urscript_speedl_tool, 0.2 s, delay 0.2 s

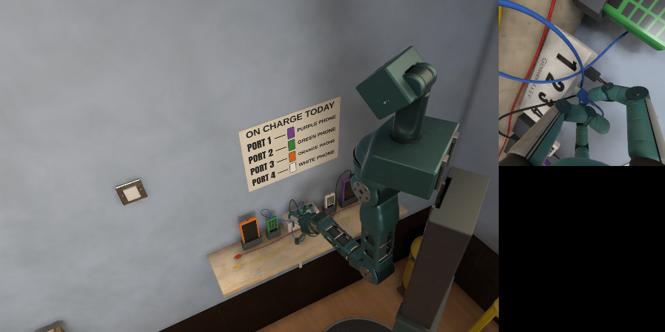R 68 1203 1059, -36 34 87, -17 -94 30, 26, tips 0 30 106, 17 10 137, -13 8 136. Base. Camera 1285, -8 65 76, 99 12 0

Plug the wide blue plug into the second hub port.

speedl(in_tool([0.000, 0.000, 0.000, -0.01, 0.00, -0.02]), a=5)
rq_move(235)
set_thumb([0.000, 0.000, 0.000])
set_index([0.000, 0.000, 0.000])
set_middle([0.000, 0.000, 0.000])
set_base([0.000, 0.000, 0.00])
